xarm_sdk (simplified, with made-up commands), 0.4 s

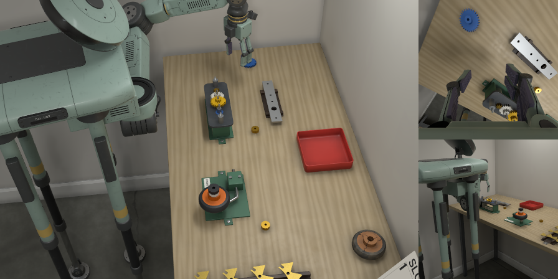R 619 197 133, -1 -1 -100, 44 -90 0, 69. Base. Camera 122 -1267 1337, 17 67 -72, 96 -29 -4
arm.set_servo_cartesian([618.9, 197.1, 132.9, 179.8, 0.8, 26.3])
arm.set_gripper_position(488)
base.move(0.0, 0.0, 0.0)

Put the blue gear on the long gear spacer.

arm.set_servo_cartesian([677.9, 271.6, 108.9, 179.9, 0.1, 0.0])
base.move(0.1, 0.1, 0.0)
